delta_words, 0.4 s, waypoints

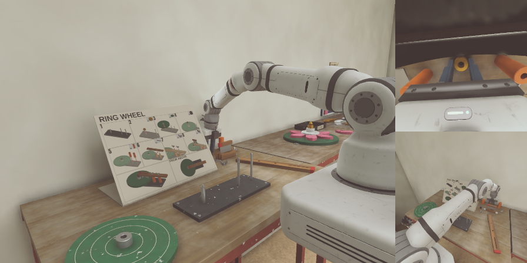R 44 353 1215, -10 99 11, 75 1 66, 32. Base. Camera 370, -1 20 98, 100 3 0

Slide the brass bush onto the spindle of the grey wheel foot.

R right 1 up 8 tipaway 0 close 32 B500500500
